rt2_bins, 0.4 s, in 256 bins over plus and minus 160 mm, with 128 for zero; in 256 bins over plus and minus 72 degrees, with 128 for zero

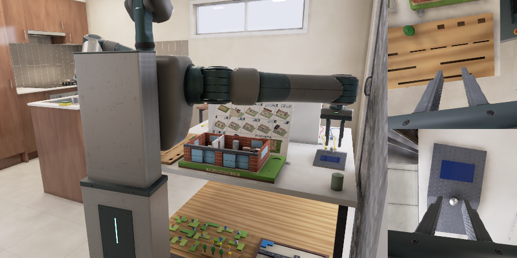R 620 -649 68, 0 0 -100, 18 98 0, 42. L 499 169 178, 0 0 -100, -99 11 0, 39. Base. Camera -807 -486 478, 91 34 -25, 34 -94 -2

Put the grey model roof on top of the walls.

0 130 130 110 128 128 128 172 128 128 128 128 128 128 178 128 128 128
